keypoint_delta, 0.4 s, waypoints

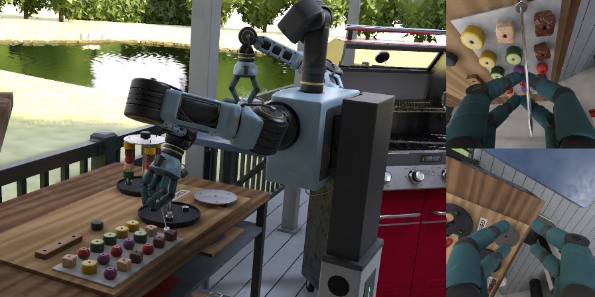R 91 300 1992, 0 100 0, 100 0 -2, 27, tips 19 -22 131, 19 22 131, -19 22 131, -19 -22 131. L -161 510 1433, -31 86 -41, 80 0 -60, 0, tips 19 8 130, 19 -6 130, -19 -6 131, -19 6 131. Base. Camera 639, 1 24 97, 100 -6 0

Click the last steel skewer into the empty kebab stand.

R500500500496500501505500501t500500500i500500500m500500500r500500500 L510514512480501513485501518t500489495i500515492m500518489r500482490 B500500500
